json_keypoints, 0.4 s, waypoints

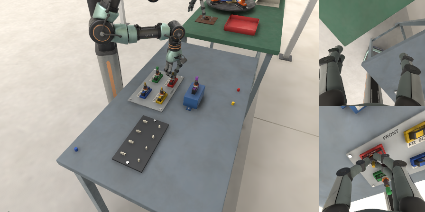R 213 -254 886, 0 0 -100, -89 -46 0, 6, tips 0 -12 145, 12 11 146, -12 12 146. L 509 258 994, 0 0 -100, 31 -95 0, 126, tips 0 75 145, 12 -74 147, -12 -74 147. Base. Camera -38 -1091 1512, 15 70 -70, 98 -21 0
{"right": {"points": [213.0, -253.6, 1006.2, 224.8, -248.1, 886.2, 201.7, -260.2, 886.2], "thumb": [0.0, -12.1, 145.4], "index": [11.5, 10.5, 146.4], "middle": [-11.5, 11.6, 146.3]}, "left": {"points": [508.9, 258.3, 1114.3, 532.2, 189.0, 994.3, 486.3, 327.7, 994.2], "thumb": [0.0, 75.1, 145.5], "index": [11.5, -74.1, 146.5], "middle": [-11.5, -74.1, 146.5]}, "base": [0.0, 0.0, 0.000]}

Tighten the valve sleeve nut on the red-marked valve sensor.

{"right": {"points": [210.3, -252.8, 1005.7, 214.5, -234.4, 885.7, 208.0, -271.1, 885.7], "thumb": [0.0, -17.5, 145.5], "index": [11.5, 16.1, 146.3], "middle": [-11.5, 16.7, 146.3]}, "left": {"points": [508.8, 258.3, 1114.4, 532.2, 189.0, 994.4, 486.2, 327.7, 994.3]}}
